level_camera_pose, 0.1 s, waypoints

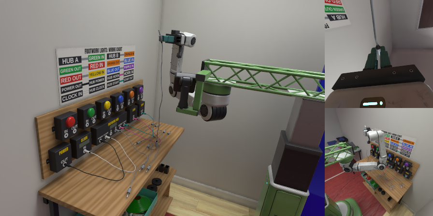R 5 28 1150, -67 0 -74, 74 0 -67, 13. Base. Camera 753, 3 33 94, 100 -9 0
R501507537433500426574500433013 B500500500

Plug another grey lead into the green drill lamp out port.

R501507537433500426574500433000
